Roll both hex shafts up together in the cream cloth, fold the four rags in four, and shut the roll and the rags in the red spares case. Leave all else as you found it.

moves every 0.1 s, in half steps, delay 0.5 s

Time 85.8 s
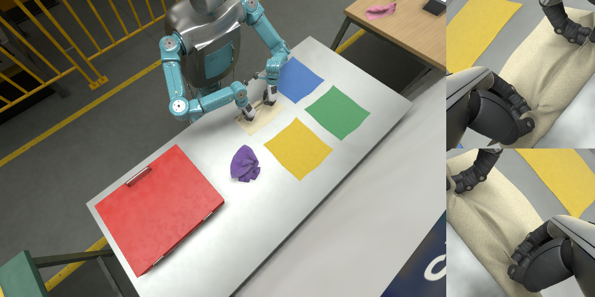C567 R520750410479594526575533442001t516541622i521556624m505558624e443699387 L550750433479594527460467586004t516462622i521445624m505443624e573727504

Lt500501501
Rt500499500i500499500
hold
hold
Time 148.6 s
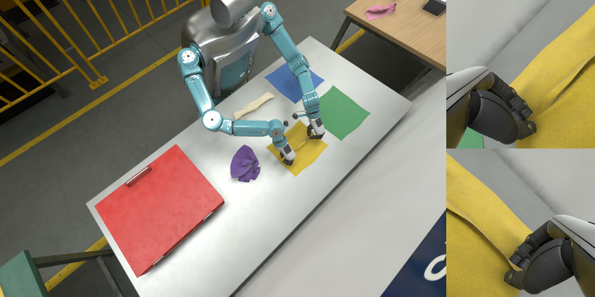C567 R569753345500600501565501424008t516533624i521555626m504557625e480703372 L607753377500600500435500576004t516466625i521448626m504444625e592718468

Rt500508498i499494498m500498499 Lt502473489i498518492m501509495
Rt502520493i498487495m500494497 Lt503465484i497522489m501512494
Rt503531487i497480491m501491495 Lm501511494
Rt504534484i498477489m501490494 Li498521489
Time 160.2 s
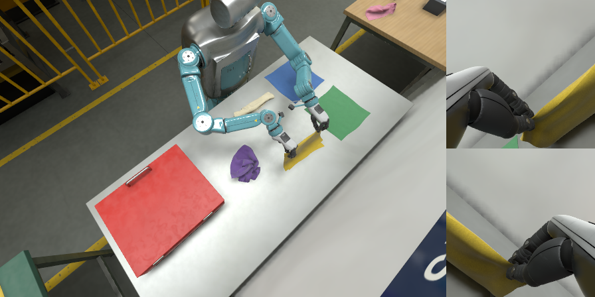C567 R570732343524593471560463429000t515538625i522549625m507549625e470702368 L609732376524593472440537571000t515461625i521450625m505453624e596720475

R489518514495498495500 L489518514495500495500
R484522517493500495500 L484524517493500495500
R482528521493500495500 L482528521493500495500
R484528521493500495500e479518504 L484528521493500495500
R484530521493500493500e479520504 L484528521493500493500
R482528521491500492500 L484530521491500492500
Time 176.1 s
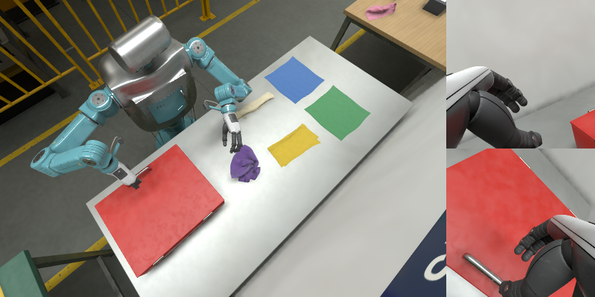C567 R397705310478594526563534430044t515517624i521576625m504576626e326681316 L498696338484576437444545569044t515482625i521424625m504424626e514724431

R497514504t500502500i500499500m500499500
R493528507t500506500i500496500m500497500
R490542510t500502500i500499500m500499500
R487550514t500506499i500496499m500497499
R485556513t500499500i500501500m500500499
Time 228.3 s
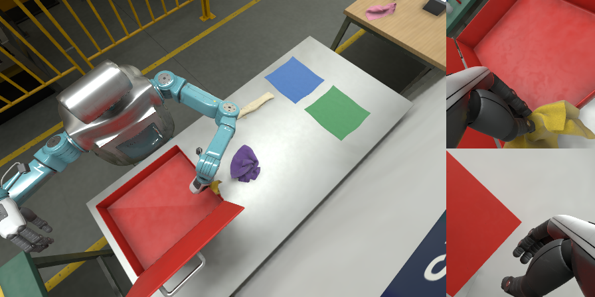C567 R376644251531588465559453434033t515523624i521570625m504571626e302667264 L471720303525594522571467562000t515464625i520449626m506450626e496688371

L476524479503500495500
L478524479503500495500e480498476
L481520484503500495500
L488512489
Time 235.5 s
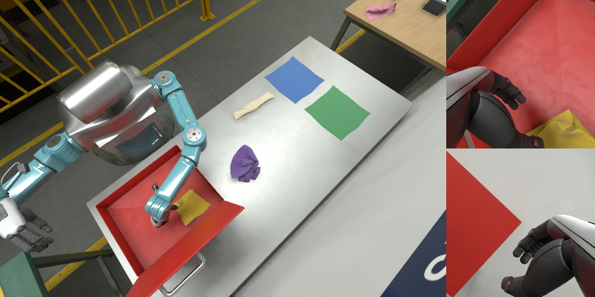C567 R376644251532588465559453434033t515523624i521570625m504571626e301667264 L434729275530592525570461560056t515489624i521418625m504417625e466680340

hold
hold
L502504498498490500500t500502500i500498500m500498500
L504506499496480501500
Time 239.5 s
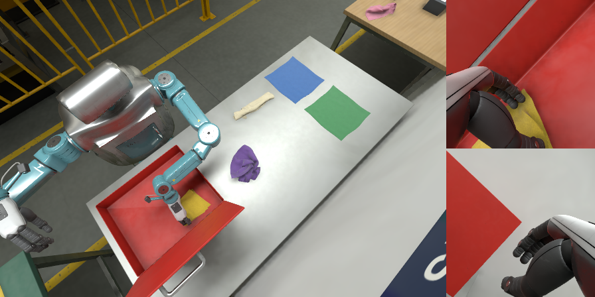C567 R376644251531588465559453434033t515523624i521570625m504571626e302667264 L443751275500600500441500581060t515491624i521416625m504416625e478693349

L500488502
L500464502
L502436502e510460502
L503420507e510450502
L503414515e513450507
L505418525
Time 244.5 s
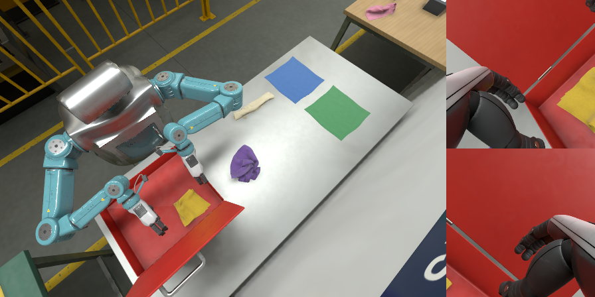C567 R431712263525593472563463432046t515516624i521577625m504578626e342694256 L465706311500600500439500579060t515491624i521416625m504416626e501671382

B497521500
B495532500
B494542500
B494550500
B493556500
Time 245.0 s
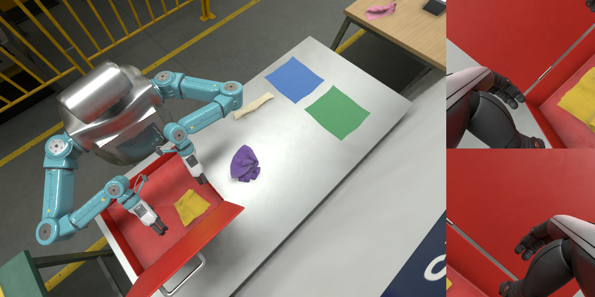C567 R431712263525593472563462432046t515516624i521577625m504578626e342694256 L465706311500600500439500579060t515491624i521416625m504416626e501671383

B492561500
B491564500
B491566500
B491565500
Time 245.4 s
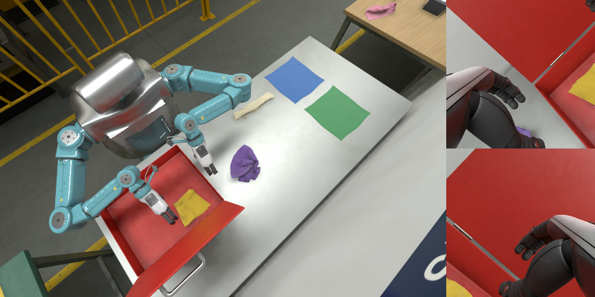C567 R442712274525593472563462432046t515516624i521577625m504578626e351694265 L476706323500600500439500579060t515491624i521416625m504416626e510671392

B492562500
B493558500
B493552499
B494544499
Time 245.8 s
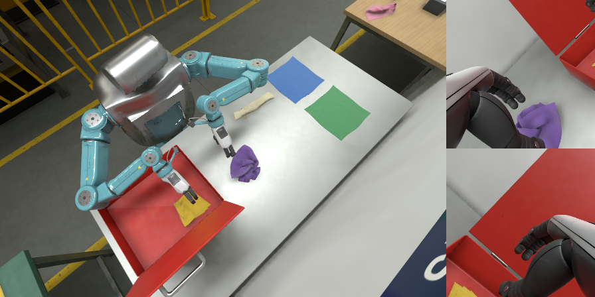C567 R461712294525593472563462432046t515516624i521577625m504578626e369694285 L495706343500600500439500579060t515491624i521416625m504416626e528671411

B495535500
B497525500
B498514500
hold
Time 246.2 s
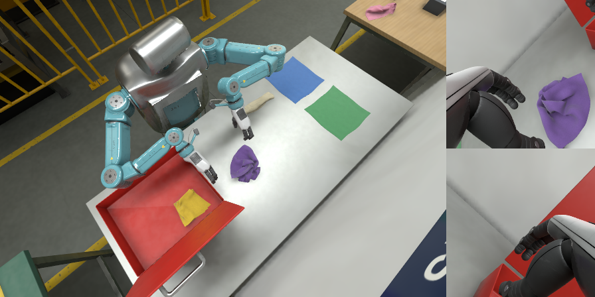C567 R480712314525593472563462432046t515516624i521577625m504578626e388694305 L513706362499600500439500579060t515491624i521416625m504416626e547671432

hold
hold
hold
hold
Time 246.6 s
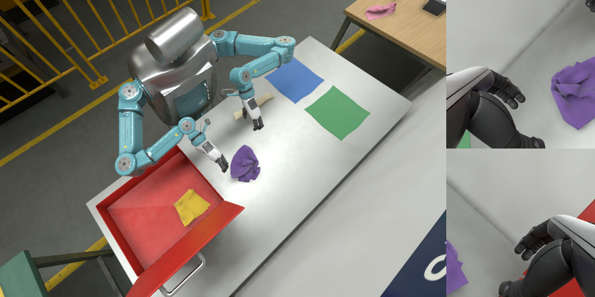C567 R489712324525593472563462432046t515516624i521577625m504578626e399694317 L523706373499600500439500579060t515491624i521416625m504416626e559671443

hold
R507506497505498505500t500499500i500501500m500501499
R514514493510496512500t500498500i500502500
R520520490515496517500m500502500
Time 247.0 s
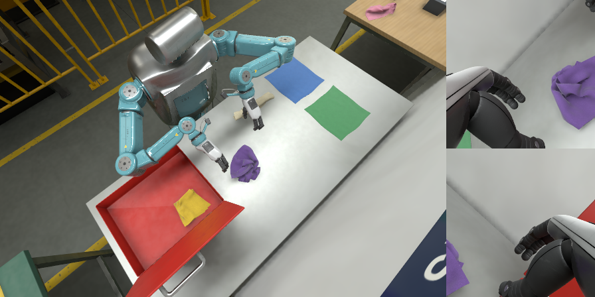C567 R489712324525593472563462432046t515516624i521577625m504578626e400694317 L523706372500600500439500579060t515491624i521416625m504416626e559671444

R525524489518494520500
R527526489520494520500
R525526487520494520500
R525528487520492522500
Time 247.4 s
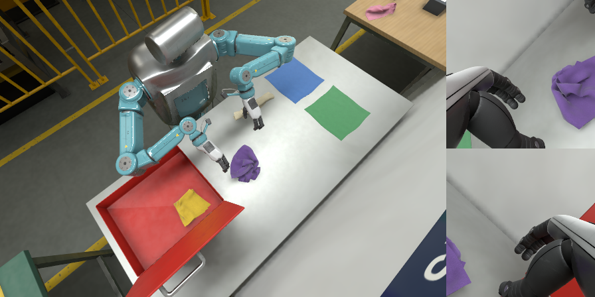C567 R490713324523594475565466432047t515516624i521578625m504578625e400694318 L523706373500600500439500579060t515491624i521416625m504416626e559671444

R527528487520492522500
R527528487518494522500
R527528487518494520500
R527528487518494520500
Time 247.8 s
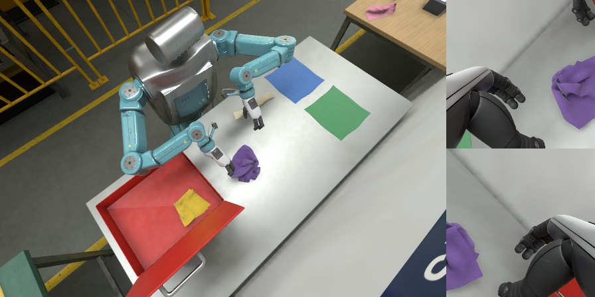C567 R494718322509599488571485431050t515515624i521579625m504580625e406693318 L523706373500600500439500579060t515491624i521416625m504416626e559671444

R527528487520494522500
R527530487520494522500
R525530487518494520500
R523530488518494520500
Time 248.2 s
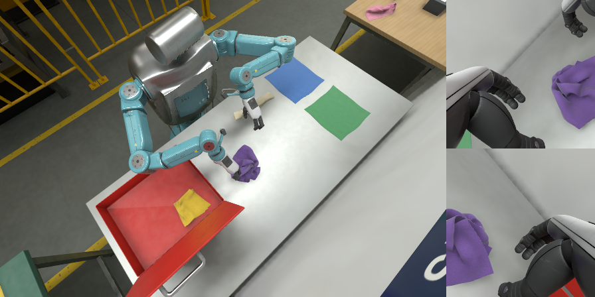C567 R499724320493600503575507434050t515515624i521579625m504580625e413693320 L523706373500600500439500579060t515491624i521416625m504416626e559671444

R518532493517494520500
R506538501510496512500
R493544505
R484548509e477524491
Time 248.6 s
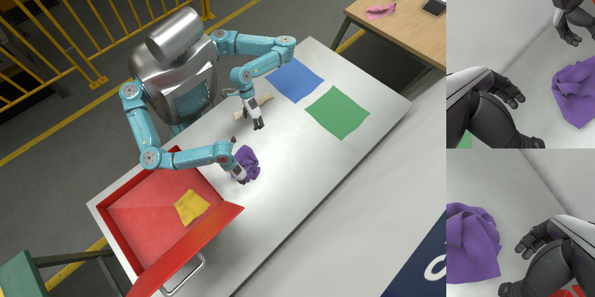C567 R505731318477596517575529440050t515515624i521579625m504580625e424692323 L523706373500600500439500579060t515491624i521416625m504416626e559671444

R484546511
R486536509
R491524506
R495512503
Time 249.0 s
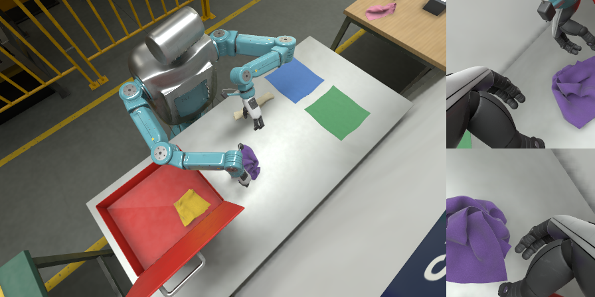C567 R507738318465590525573543447050t515515624i521579625m504580625e434692328 L523706373500600500439500579060t515491624i521416625m504416626e559671444

hold
hold
hold
R502498502t500502500i500499500m500498500
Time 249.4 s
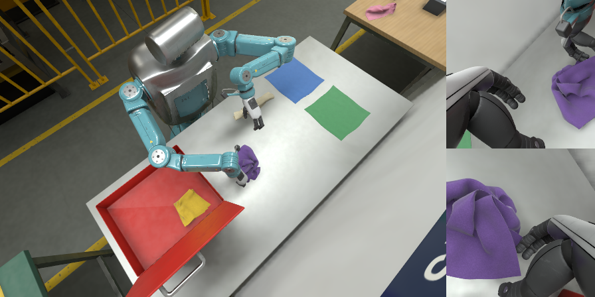C567 R504746320466591525573542446050t515515624i521579625m504580625e430697327 L523706373500600500439500579060t515491624i521416625m504416626e559671444

R503498505t500506500i500495500m500495500
Rm500495500
Ri500496500m500495500
Rt500504500i500496500m500495500
Rt500504500i500496500m500495500
Rt500504500i500496500m500495500
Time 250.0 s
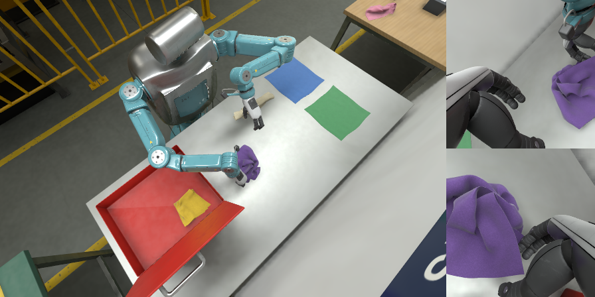C567 R503747320466591525573542446049t515515624i521579625m504579625e429698327 L523706373500600500439500579060t515491624i521416625m504416626e559671444

Rt500504500i500496500m500495500
Rt500504500i500496500m500495500
Rt500504500i500496500m500495500
Rt500504500i500496500m500495500
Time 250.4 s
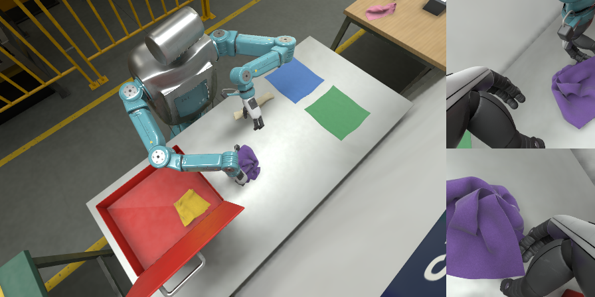C567 R504747320466591525573542446038t515521624i521574625m504573625e430698327 L523706373500600500439500579060t515491624i521416625m504416626e559671444

Rt500505500i500496500m500495500
Rt500505500i500496500m500495500
Rt500505500i500496500m500495500
Rt500505500i500496500m500495500
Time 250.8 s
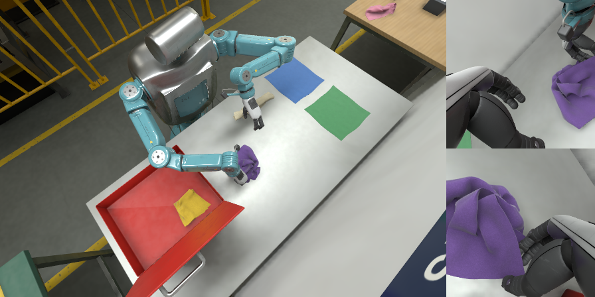C567 R504747320466591525573542446027t515525624i521568625m504566625e430698327 L523706373500600500439500579060t515491624i521416625m504416626e559671444

Rt500505500i500496500m500495500
Rt500505500i500496500m500495500
Rt500505500i500495500m500494500
Rt500505500i500495500m500494500
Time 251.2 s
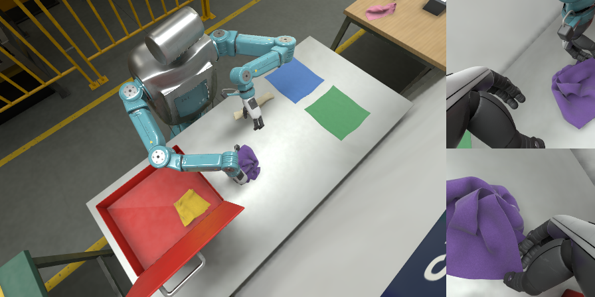C567 R504747320466591525573542446016t515531625i521563625m504560625e430698327 L523706373500600500439500579060t515491624i521416625m504416626e559671444

Rt499505500i500495500m500494500
Rt499506500i500495500
Rt500507499i500494499
Rt500503499i500493499m500497498
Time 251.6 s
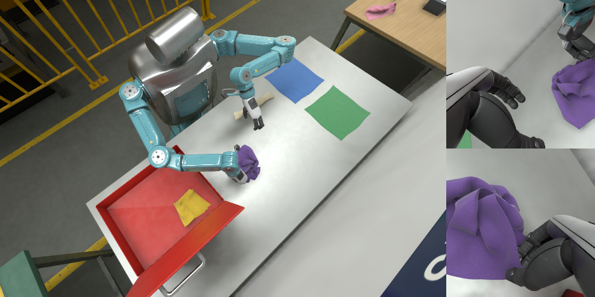C567 R504747320466591525573542446005t516537625i521559625m504554626e430698327 L523706373500600500439500579060t515491624i521416625m504416626e559671444

R498500500t500509497i499494498m500495497
Rt501521492i498488495m501491495
Rt503531486i498482491m501489493
Rt503534484i498479490m501488493
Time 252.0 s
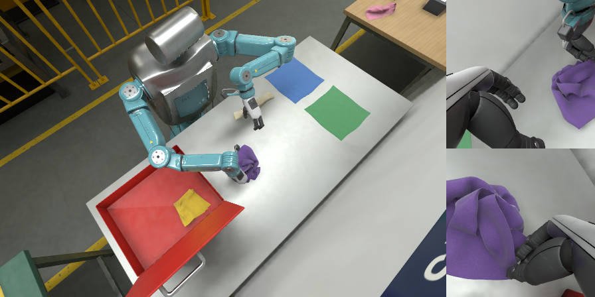C567 R504747320466591525573542446000t515539626i521554626m504550627e430698327 L523706373500600500439500579060t515491624i521416625m504416626e559671444

hold
hold
hold
hold
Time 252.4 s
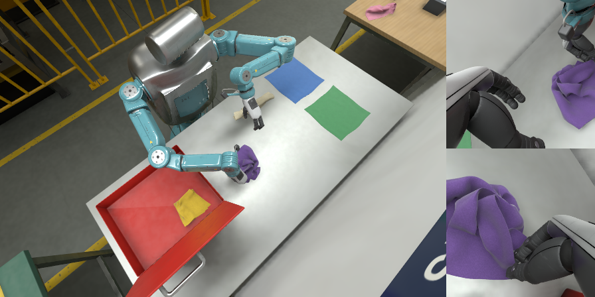C567 R503747320466591525573542446000t516540626i521552626m504549626e429698327 L523706373500600500439500579060t515491624i521416625m504416626e559671444

R500492500
R500486500498502498500
R498478502497502495500
R498476502497502495500
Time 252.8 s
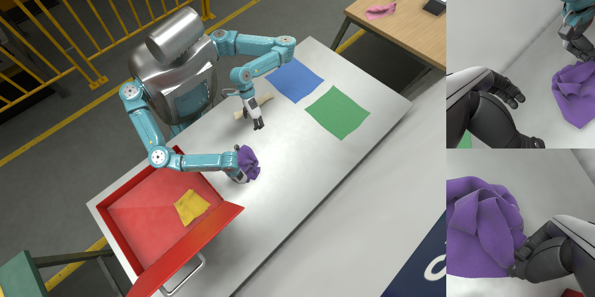C567 R503747320466591525573542446000t516542625i521552626m503546625e429698327 L523706373500600500439500579060t515491624i521416625m504416626e559671444

R498474502497502495500
R498474502497504495500
R498472502497502495500
R500474502497502495500
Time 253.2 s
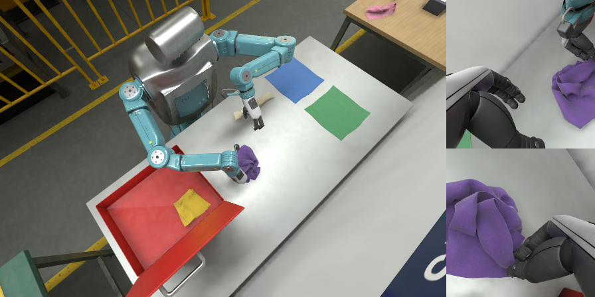C567 R503745320467591525573541445000t516542625i521552626m503546625e429697327 L523706373500600500439500579060t515491624i521416625m504416626e559671444

R500480502496502497500
R498486500
hold
hold
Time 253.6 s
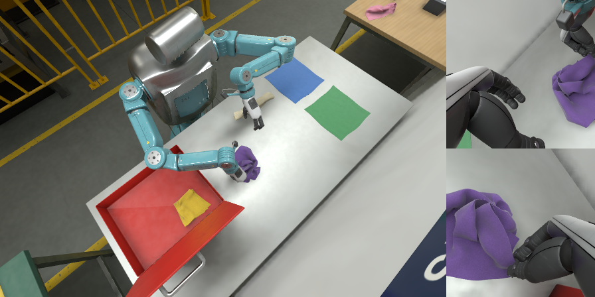C567 R503739321471593523573537443000t516542625i521552626m503546625e427696325 L523706373500600500439500579060t515491624i521416625m504416626e559671444

R502500500500500500500
hold
hold
R499482504497502495500
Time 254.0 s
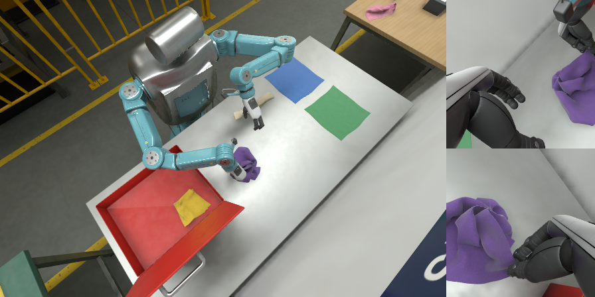C567 R503736321473594521574534442000t515543625i521552626m503546625e426694324 L523706373500600500439500579060t515491624i521416625m504416626e559671444

R499462506493504493500
R498444510490504488500
R500434512489504486500e486472489
R500430512487506485500e488466489
R500430512487506485500
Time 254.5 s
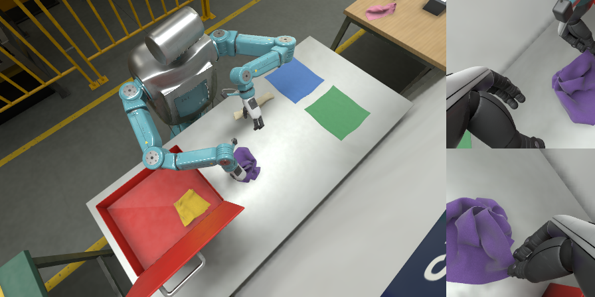C567 R503735321473594521574534442000t515543625i521552626m503546625e426694324 L523706373500600500439500579060t515491624i521416625m504416626e559671444

R500430512487506485500
R498428512487506485500
R498428512487506485500
R499430514489506486500
